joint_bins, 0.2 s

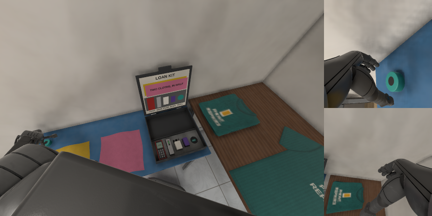R joints -25 147 55 74 117 -80 31, 530 -217 732, 0 0 -100, 100 0 0, 81, tips 13 -10 103, 18 89 104, 3 90 105, -11 90 102, -24 88 86. L joints -27 50 22 52 16 -28 37, 172 778 51, -26 27 -93, -57 -81 -8, 70, tips 12 2 104, 18 -81 105, 3 -80 106, -11 -81 102, -23 -81 89. Torso joints 866. Base. Head 16 54. Camera 122 22 746, 56 16 -81, 28 -96 0

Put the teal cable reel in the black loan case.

128 128 128 128 128 128 128 255 128 128 128 128 128 128 128 128 128 128 128 128 128 128 128 129 128 128 127 128 128 128 223 128 128 128 128 128 128 128 128 128 128 128 128 128 128 128 128 128 128 128 128 128
